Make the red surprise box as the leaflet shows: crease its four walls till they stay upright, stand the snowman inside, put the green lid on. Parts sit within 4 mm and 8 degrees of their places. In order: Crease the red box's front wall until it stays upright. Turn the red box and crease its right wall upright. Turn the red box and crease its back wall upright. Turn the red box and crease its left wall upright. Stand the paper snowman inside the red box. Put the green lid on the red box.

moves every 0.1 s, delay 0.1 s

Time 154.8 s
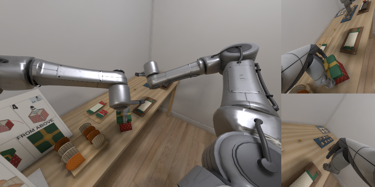C534 R519589408505598517526483595009t516533634i517569636m506547580r489543571e593523344 L477601345500600500531500405051t511495633i516405633m507452568r489453560e409516291

Lt500488500
Lt500488500
L501499498503500498500t500488500
L501499497506500496500t500488500
L499501496508500494500t500488500
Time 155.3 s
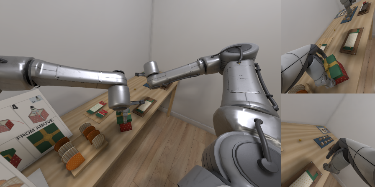C534 R519589408505599517526483595009t516533634i517569636m506547580r489543571e593523344 L477601345502600503531502405051t511495633i516405633m507452568r489453560e409516290

L498504495508500494500t500488500
L498505496506500496500t500488500
L499505498t500488500
L500502499501500500500t500488500
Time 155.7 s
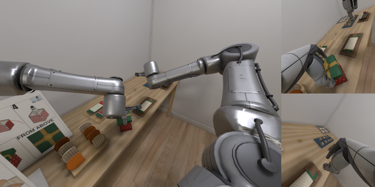C534 R519589408505599517526483595009t516533634i517569636m506547580r489543571e593523344 L477603344509599512531509405051t511495633i516405633m507452568r489453560e405518289

L500501499500500501500t500488500
L501502500496500503500t500488500
L501504501492500505500t500488500
L502504502490500506500t500488500
